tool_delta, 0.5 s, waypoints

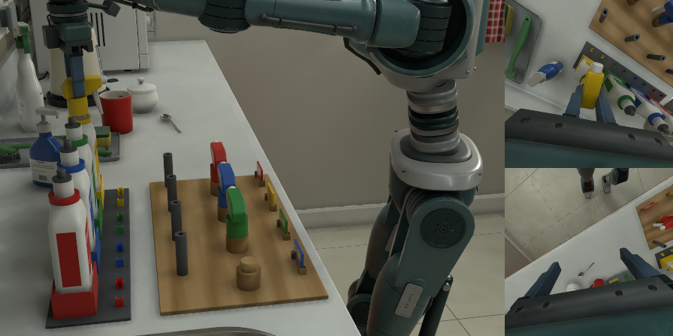R 6 251 1558, 0 100 0, -14 0 -99, 110. L -318 332 1182, 0 100 0, 47 0 -88, 23. Base. Camera 569, 0 38 92, 100 0 0

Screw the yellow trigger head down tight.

R500500500 L500500500500500576527
